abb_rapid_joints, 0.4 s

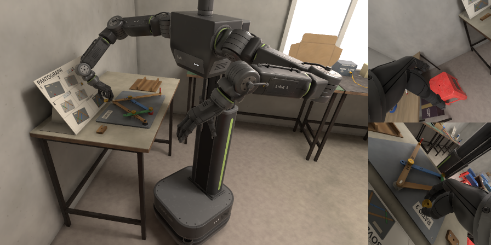R joints 76 67 -115 80 116 -80 -146, 347 -419 82, 1 0 -100, -86 51 -1, 18, tips 12 23 104, 20 53 105, 5 54 105, -8 35 49, -18 34 44. L joints 131 104 -125 124 90 -63 -8, 399 371 314, 0 0 -100, -87 50 0, 81, tips 13 10 103, 18 -89 104, 3 -90 105, -11 -90 102, -24 -88 86. Torso joints 790. Base. Camera 804 773 699, -56 -64 -52, -77 63 6
T_ROB_R: MoveAbsJ [75.7,67.2,-115.3,80.1,115.9,-79.7,-146.5], vmax, fine, tool0;
T_ROB_R: g_MoveTo 18.1;
T_ROB_R: Set_thumb [12.3,23.1,104.2];
T_ROB_R: Set_index [20.0,53.2,105.0];
T_ROB_R: Set_middle [5.5,54.4,105.5];
T_ROB_R: Set_ring [-8.4,35.1,48.7];
T_ROB_R: Set_little [-18.4,34.3,44.3];
T_ROB_L: MoveAbsJ [131.1,104.2,-124.6,124.1,90.4,-63.0,-8.2], vmax, fine, tool0;
T_ROB_L: g_MoveTo 80.6;
T_ROB_L: Set_thumb [12.6,10.3,103.3];
T_ROB_L: Set_index [17.7,-89.1,104.2];
T_ROB_L: Set_middle [3.4,-89.6,105.2];
T_ROB_L: Set_ring [-10.5,-90.1,102.1];
T_ROB_L: Set_little [-23.7,-87.9,85.7];
Set_torso [790.4];
Set_base [0.0,0.0,0.0];

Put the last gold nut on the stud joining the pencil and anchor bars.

T_ROB_R: MoveAbsJ [83.0,75.2,-127.8,89.0,101.9,-80.2,-163.6], vmax, fine, tool0;
T_ROB_R: g_MoveTo 3.5;
T_ROB_R: Set_thumb [12.6,29.9,102.5];
T_ROB_R: Set_index [19.9,51.2,104.9];
T_ROB_R: Set_middle [5.3,50.3,104.1];
T_ROB_R: Set_ring [-8.4,35.2,48.5];
T_ROB_R: Set_little [-18.0,34.3,45.1];
T_ROB_L: MoveAbsJ [131.1,104.0,-124.5,124.0,90.5,-63.1,-8.1], vmax, fine, tool0;
Set_torso [788.8];
Set_base [0.1,0.0,0.0];
